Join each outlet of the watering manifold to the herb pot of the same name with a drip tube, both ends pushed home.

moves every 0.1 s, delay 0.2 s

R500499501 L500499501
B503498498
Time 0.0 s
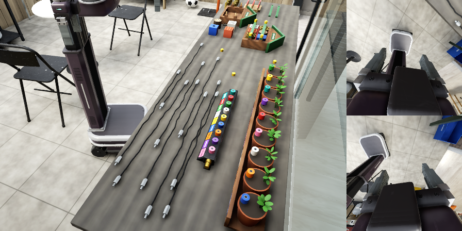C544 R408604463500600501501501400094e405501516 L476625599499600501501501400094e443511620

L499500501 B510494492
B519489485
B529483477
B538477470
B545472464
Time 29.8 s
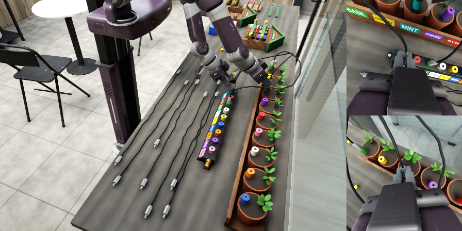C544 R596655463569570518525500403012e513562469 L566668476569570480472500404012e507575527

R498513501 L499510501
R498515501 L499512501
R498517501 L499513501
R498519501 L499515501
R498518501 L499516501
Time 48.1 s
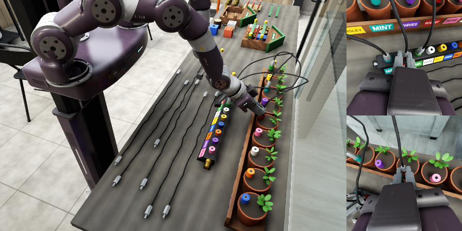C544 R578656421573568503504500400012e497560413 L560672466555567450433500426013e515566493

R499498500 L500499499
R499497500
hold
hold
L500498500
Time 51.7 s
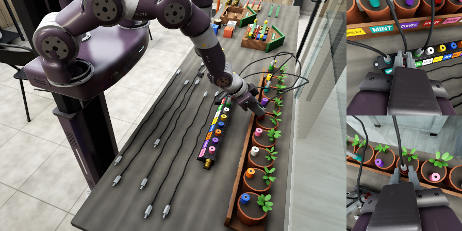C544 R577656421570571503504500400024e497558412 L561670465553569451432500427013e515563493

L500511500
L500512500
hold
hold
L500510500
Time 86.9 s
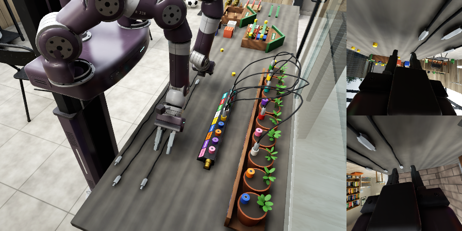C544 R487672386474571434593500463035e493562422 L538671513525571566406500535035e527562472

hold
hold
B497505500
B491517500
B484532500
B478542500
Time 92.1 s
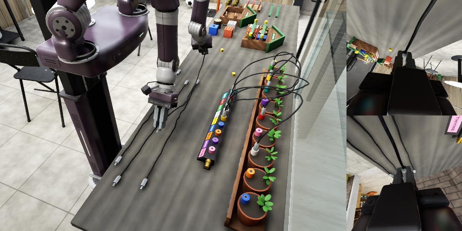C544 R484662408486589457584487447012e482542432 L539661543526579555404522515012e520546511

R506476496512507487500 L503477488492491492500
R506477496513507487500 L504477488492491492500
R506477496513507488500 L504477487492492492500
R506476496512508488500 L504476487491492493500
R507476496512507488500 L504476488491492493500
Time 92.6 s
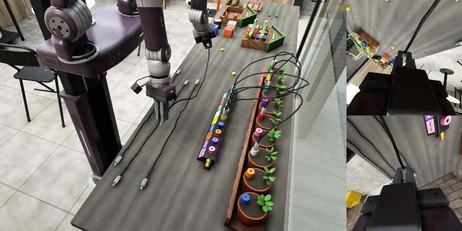C544 R488650406504598480573483433012e468526421 L541649537531583547407537496012e512533510

R506475497513507487500 L505476489491492492500
R506475497513507487500 L504477488492492492500
R506475496512507487500 L504476488492492492500
R506476496512507488500 L504476488491492493500
R507475496513507488500 L505476488491492493500
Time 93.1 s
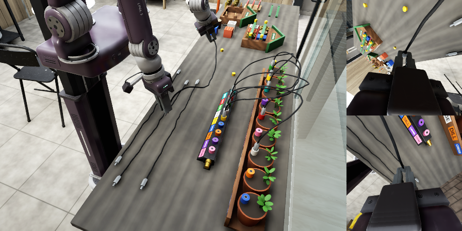C544 R492637404525597501559486421012e456515413 L544636530537584539415548476012e502521511

R508475497513507487500 L505477486491492492500
R509475496513508487500 L506478484491491492500
R511476496512508487500 L509479480489491492500
R513478496511508488500 L513480475488490492500
R516483496509509489500 L516484469487490492500
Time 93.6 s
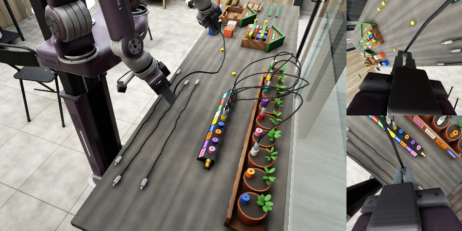C544 R496624402548586518545493411012e449509408 L547624523544584531428554456012e493513511

R519488497508509491500 L520489464485490492500e501499490
R522494498506508493500e506507498 L523495459484491493500e508503488
R523498498504508495500e509509500 L526500455484491493500
R524504500501507497500 L527505453485492494500
R523508500499507499500 L527507452485493495500
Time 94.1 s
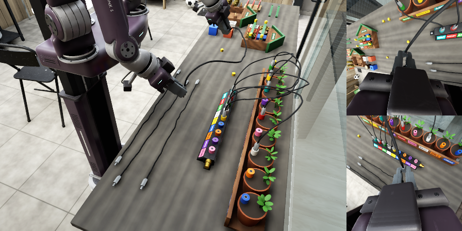C544 R506616400565573522530502405012e448510405 L557617506551584520447549431012e492511506

R523511501498506501500 L527510452486494495500
R522514501497505502500 L527513453486494496500
R522515502496505502500 L528514453486495496500
R522516502496505503500 L528515454487495496500
R522518503496506503500 L527516454487495496500
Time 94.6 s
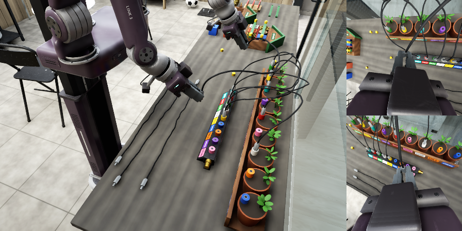C544 R519621400567573513518501402012e456515407 L572622481557582506462534414012e500521496

R521523503497506503500 L526517455487494496500
R519532502498506501500 L524522459486494495500
R516542501499506499500 L520526466486493494500
R510549501501506497500 L513529479488493494500
R505551502503505495500 L506528489491494495500
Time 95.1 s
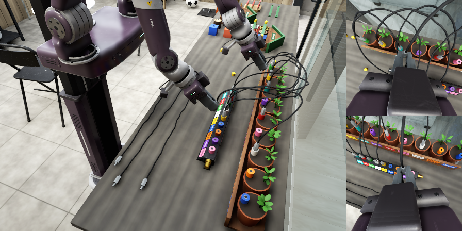C544 R531634401565576502508496400012e468525410 L587632457563578495474514405012e508538486

R501549502503504494500 L499525490493495496500
R498543501502503495500 L493520486495496497500
R497529500 L490513481497498498500e497516487
R498516500 L489506479
R498507501500500500500 L492502486
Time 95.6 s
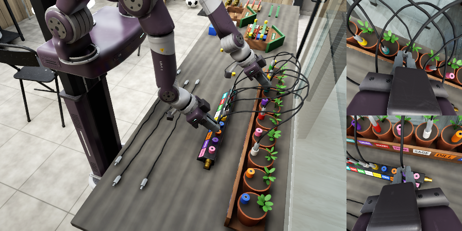C544 R534659401571571500500500400012e479550407 L590646448570571490485501401012e507557482

L497500496500500500500
hold
hold
hold
hold
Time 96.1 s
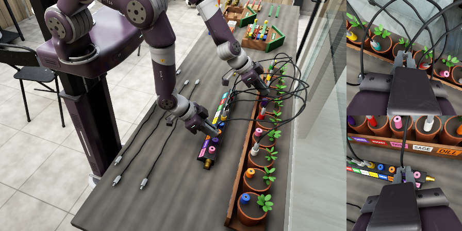C544 R534664401571570499499500400012e480554406 L588647441570570490486500401012e507559478

R500499501
L499500502
hold
hold
R499499501
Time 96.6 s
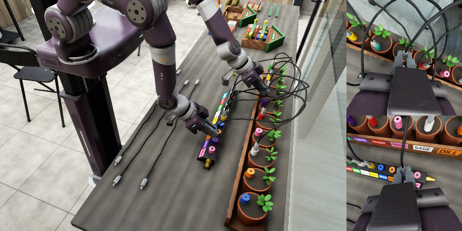C544 R534664401571570500499500400012e480554406 L588648442570570490486500401012e507559478

hold
hold
R500505503 L501504502
R500510505 L503509504
R500510504 L503510503
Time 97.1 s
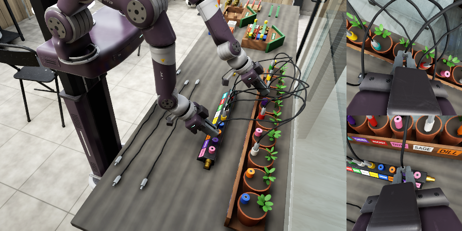C544 R534664401571571500499500400012e480554406 L588648442570570490486500401012e507559478

R500507502 L501507502
R499507501 L499506501
R499506501 L499506501
L499503501
R499501501
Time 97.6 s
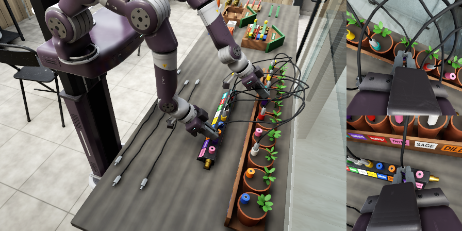C544 R535669402571571500499500400012e482559407 L589652443570570490486500401012e508564478

hold
hold
R499503501 L499504501
R499506501 L499507501
R499507501 L499509501
R499508501 L499511501
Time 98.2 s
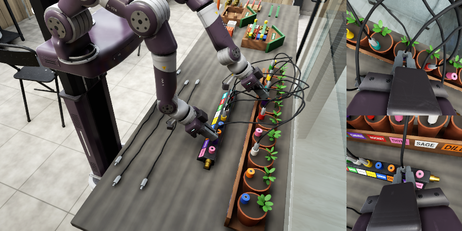C544 R534670402572570499499500400012e482560406 L589653443571570490486500401012e508565478

R499510501 L499512501
R499511501 L498515501
R499513501 L498517501
R499514501 L498519501
R499515501 L498521501
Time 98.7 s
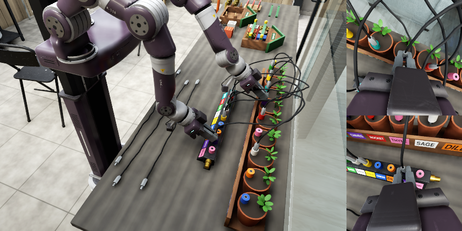C544 R534671402573568499499499400012e482563406 L589655443573568490486500401012e507568478

R499514501 L498519501
R499513501 L498517501
R499511501 L498515501
R499508501e497501502 L499510501
R499504501e495498504 L499505501
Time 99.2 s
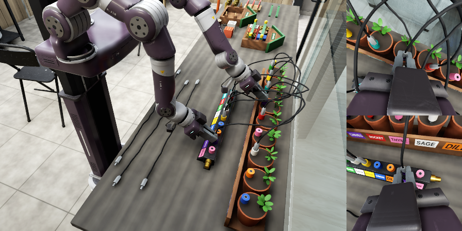C544 R534672402574568499499499400012e482564406 L589656443573567489486500401012e507570478

R499501501e498496502 L499501501e503498500
R499498501 L499497501
R499497501
hold
L499497501
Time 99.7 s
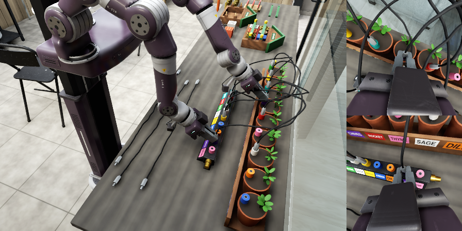C544 R535672402571571500499500400012e481562407 L589656443570570490486500401012e507568479

hold
R499498501
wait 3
R499499501500500500512 L499497501500500500512
hold
R498499501
hold
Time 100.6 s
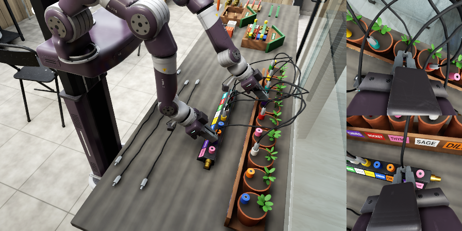C544 R535671402571571499499500400023e481562407 L589655443570571490486500401021e507567479

R499499501 L498500501
R493491501 L493491502501501500500
R484479501499499501500 L485480503502502501500
R478470502497497503500 L476467505503503502500
R475466502496496505500 L469459506505504503500
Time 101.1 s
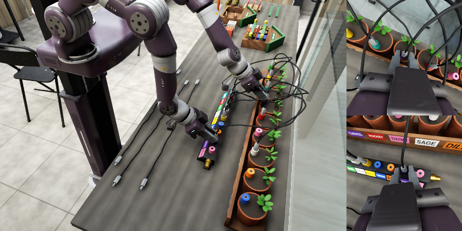C544 R534670402571571500499500400024e481560407 L588654443570571490485500401024e507565479

R478468501496495507500 L466456506508506504500
R483472500495495508500 L466457507509508505500
R485477498494493509500 L468462509511509506500
R483481497494492511500 L469469513513510507500
R482485494495491511500 L472481517515511507500
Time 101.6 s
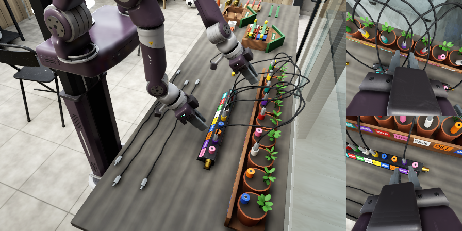C544 R523654402564577499507494400024e473541408 L573633445565575491476509403024e498541482

R481490492495490510500 L476492519515512506500
R481494491495490510500 L479500520515512506500
R481495491496490511500 L481503521515511506500
R482496490495491511500 L481505522515511506500
R482497490495491511500 L481505522515511506500
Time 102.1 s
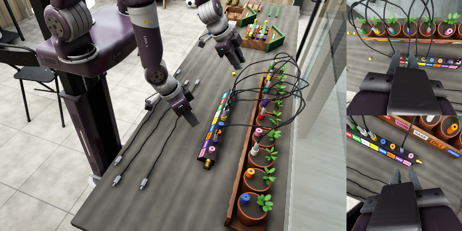C544 R514647399549587501525487404024e467530407 L560625453555583498455528415024e493524484

R482498490494491510500 L482506522515511506500
R481499490494491510500 L482508521514512506500
R481501490493491511500 L482510521514512507500
R482502490493491511511 L482510521514511507511
R483504490492491511500 L483512521514511507500
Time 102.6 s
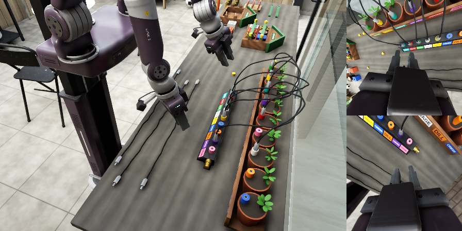C544 R505646393532595499544485411024e467525404 L550628464546588511435542436024e493521484

R482505490492492512500 L484513521514511507500
R482505490491492512500 L484514521514511507500
R483506490491492511500 L484515520514511508500
R482508490490491511500 L484517521514510508500
R482509490490491512500 L485518520513510508500
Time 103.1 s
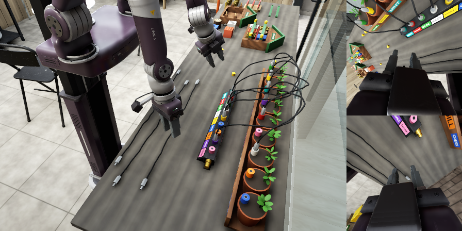C544 R495648387513599489561484422035e469525404 L542635474538589524418545463035e495522482

R483510490489492512500 L485520520513511509500
R484511489489492512500 L485521520513511509500
R484512489488492511500 L486522520513510509500
R484513489488492511500 L486523519513510509500
R484513489488492512500 L486524519513510509500
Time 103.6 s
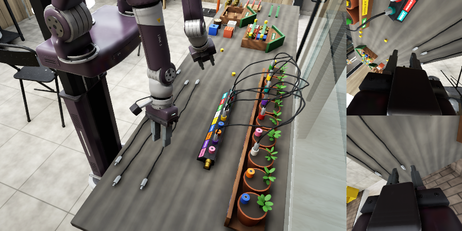C544 R487654381495596472575485436035e471532406 L534645484530587539407536491035e498530477

R484514490487491512500 L487524519513510509500
R485515490487491512500 L488525519513511509500
R486516491488492512500 L488526518513511509500
R488519493489492511500 L490526515512510508500
R492522495491493510500 L493527510511509507500
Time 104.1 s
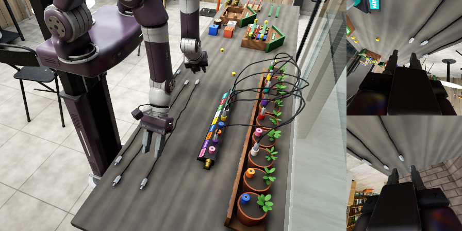C544 R479662375482585450587490452035e476544409 L527658494524580555403518516035e503544471

R495523497493494508500 L496525506509508505500
R497521499495495507500 L498522503507507504500
R498513501497497504500 L499513501504505502500
L499504501
R499500501 L499500501500500500500
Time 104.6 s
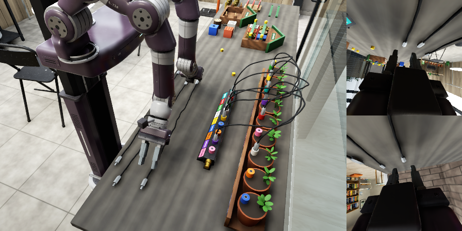C544 R475673371475572435593500464035e482562411 L524672499524572566406501533035e504562465

hold
hold
hold
hold
R496504492499500500489 L504505510499500500489
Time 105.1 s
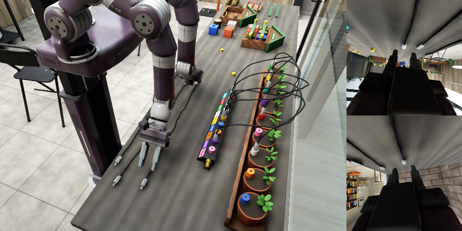C544 R475674372475571434594500465035e483564412 L524673499524571566406500534035e504564464

R492510483 L508510519499501500500
R492513482 L508514521
R494514485 L506515518
R496515490 L504515512
R497513494 L502513508
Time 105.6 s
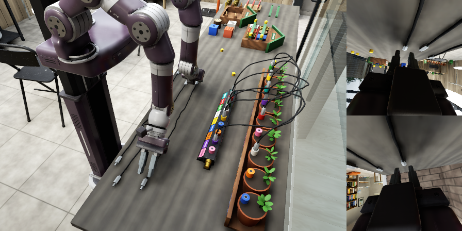C544 R473678366475571434594500465024e481568407 L527677504525571566406500535024e508567468

R498507498 L501508504
R498502500
hold
R499499501500500500475 L499499501500500500475
hold
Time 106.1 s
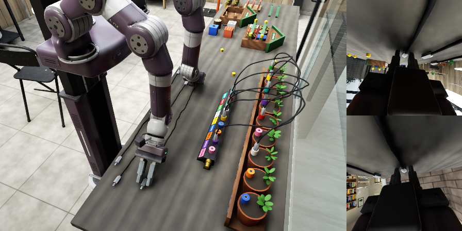C544 R472684363475571434594500465024e480573404 L528683508525571566406500535024e511573471

hold
hold
hold
hold
R501486503501502497500 L498485497497498499500
R502471506503505493500 L497471493493495498500
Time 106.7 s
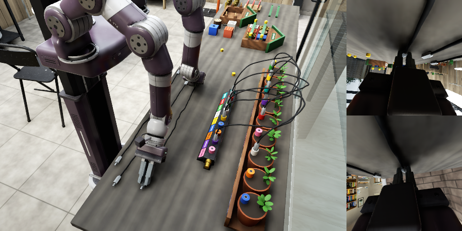C544 R472684363475571434594500465012e480573404 L528683508525571566406500535012e511573471

R503460505504507489500 L496462490489491498500
R504457503504509487500 L495459489488488499500
R505459499504509486500 L496462487487486501500
R505464496504509485500 L498467486487485502500
R505468494504508485500 L499470486487484502500
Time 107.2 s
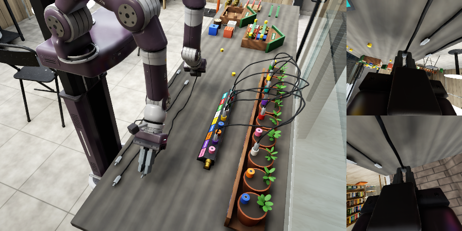C544 R474667364481578441588487455012e476556404 L527666503519580556403508522012e509554474

R505468494504508485500 L499471486487484502500
R505468495504508485500 L499471486486485502500
R506467495503508485500 L498470486486485502500
R505467495503508486500 L498470486487485502500
R505467494503508486500 L499470486487484502500
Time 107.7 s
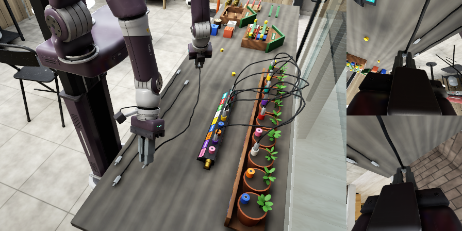C544 R477650361496586449574468441012e463536403 L526651495503592538400507492012e508533482

R506468494504508485500 L500470486487484502500
R506468494504508485500 L500470485487485502500
R506468494504508485500 L499470484486485501500
R507469494504508485500 L499471483486485501500
R511470495504508485500 L501472481486485500500
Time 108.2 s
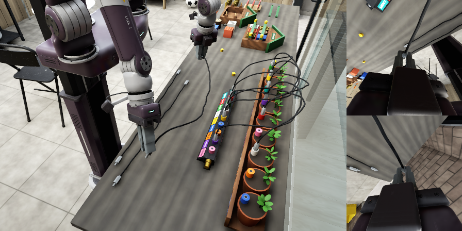C544 R481633358512588454554455428012e449522407 L526635487494599515406499465012e503518492

R516473496505508485500 L503474476486486499500
R522478496506509484500 L503478471486486497500
R528482496507510484500 L504482467486487496500
R534487498508510485500 L505487462487488494500
R540492499509509485500 L507491457488489492500
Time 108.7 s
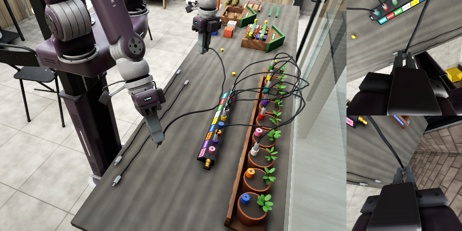C544 R490620356530586459527451417012e443515409 L527623474497599489419491443012e495509498

R546498500510509485500 L508497452489490489500
R551504501510509486500 L509502449490491487500
R554510502510509487500 L509507448491492486500
R555513504510508488500 L509511448492494486500
R555516505510507489500 L509513449494495486500
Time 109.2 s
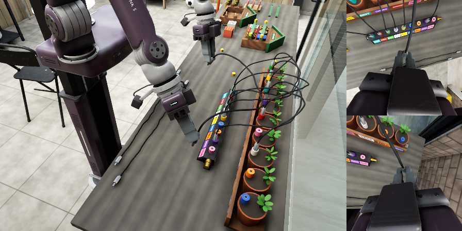C544 R514619355544584467500463407012e452516404 L532621450518594472429493430012e490509492

R554518505510506489500 L508514449495495485500
R553520504510507489500 L508518450494495485500
R550521504509507490500 L507522453493495486500
R540522504507506491500 L505527463493495489500
R528522504506505491500 L504532474494495491500
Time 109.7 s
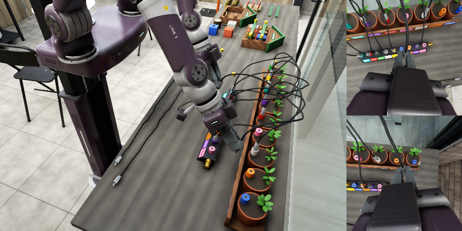C544 R542629357555580476482483403012e470529397 L537631424544584467435504424012e490521474

R517521503504505492500 L502535484494496494500
R509520502503504494500 L500537491494497495500
R504520502502504495500 L499538497494497497500
R501520502502504495500 L500538500494497498500
R500518502502503496500 L500535501495498498500
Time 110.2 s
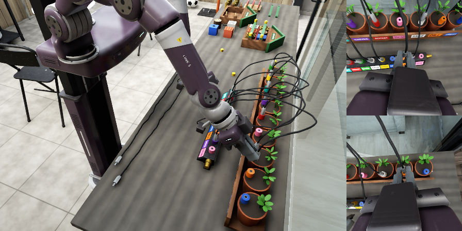C544 R554641358563574478471496404012e477545396 L540649413557574464442504418012e490542461

R499515501501502497500 L499529501496498499500
R499508501500501498500 L499517501
L499506502
L499500502
hold
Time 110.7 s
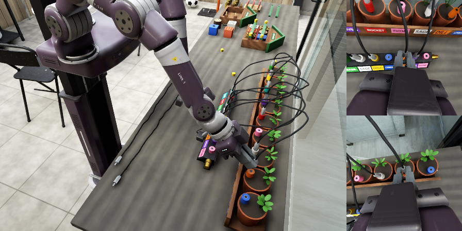C544 R555649358566571477467500406012e476556396 L540663413560570461446500416012e491558457

hold
hold
R500505504 L501505501
R500511506 L502510502
R500511505 L501510502
R500508503 L500507501
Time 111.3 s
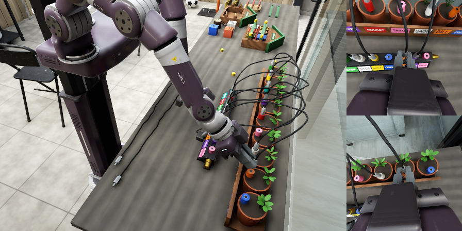C544 R555649358566571477467500406012e476557396 L540664413559571461446500416012e492559457

R499506501 L499507501
R499506501 L499506501
R499503501
hold
hold
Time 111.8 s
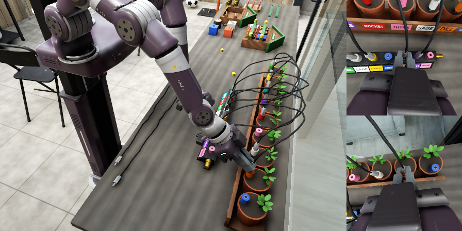C544 R555654359567571477467500406012e476561397 L540669413560570461446500416012e492563456

R499504502 L500504501
R499507502 L500506501
R499510502 L499508501
R499511502 L499509501
R499513502501500501500 L499510501
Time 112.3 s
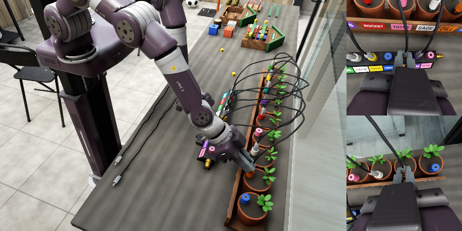C544 R555655359567570476467499406012e476563397 L540669413560570461446500416012e492564456

R499515502 L499512501
R499517502 L499514501
R499519502 L499515501
R499519502 L499516502502501503500
R498520502 L499517501
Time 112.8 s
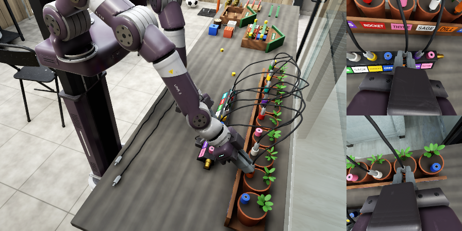C544 R555657359569568475467499406012e476566397 L540670413562568460446500416012e492566456

R498519502 L500515501
R498517502 L500511501
R499512502 L500508501
R499506502 L500504501
R499502502 L500501501
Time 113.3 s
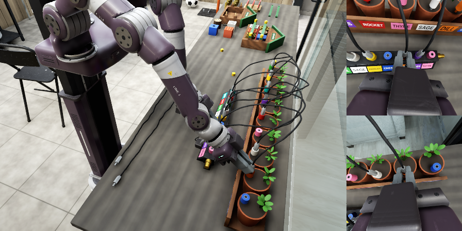C544 R555657359569568475467499406012e476567397 L540671413562567460446500416012e492568456

R499498502 L500498501
R499497502
hold
hold
R499497502500500500512 L500498501500500500512
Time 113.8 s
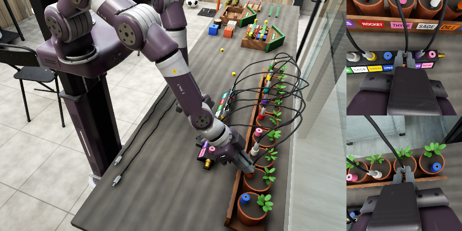C544 R555657359567571477467500406012e476563397 L540671413560570461446500416012e492565456

hold
hold
hold
R495494503499500501500 L496493504
R488483505499499502500 L489483508502501501500
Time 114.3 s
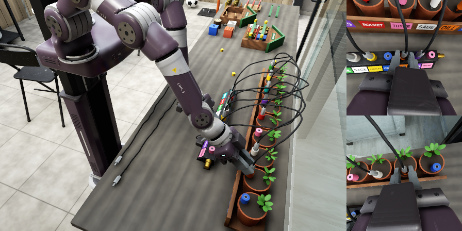C544 R555656359567571477467500406024e476563397 L540671413560570461446500416024e492565456

R479470509499497503500 L483472512504503501500
R472460512498496505500 L479467515506504501500
R468455513497495507500 L481467514507505502500
R467455513496494509500 L485471512509506503500
R464460513496493511500 L489476514510506505500
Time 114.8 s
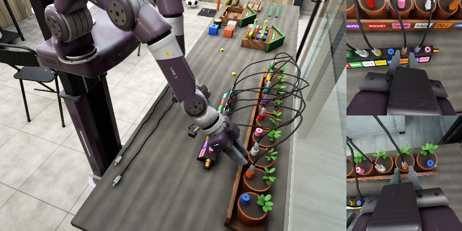C544 R547645362564573477470497405024e471549399 L534661417558573463443503418024e489553458

R458466514496492513500 L490480520509505509500
R452477514497491513500 L490485530508504513500
R447490514497491513500 L490491539506503516500
R449499513497491513500 L491496542506503516500
R457502511497492512500 L493499537506503514500
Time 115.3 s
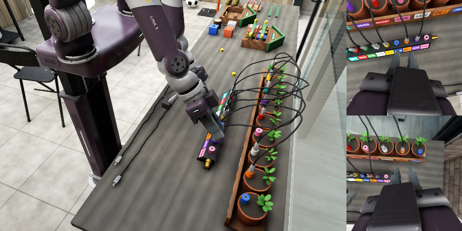C544 R527626367553582480485485402024e461522403 L528648426544584469434507425024e488535465

R463504509497493511500 L495500532506503512500
R464506508497493511511 L495500532507503511511
R459509509496492513500 L492501536509506510500
R456511509495490515500 L490503540510508511500
R457514508495489516500 L490504540512510510500
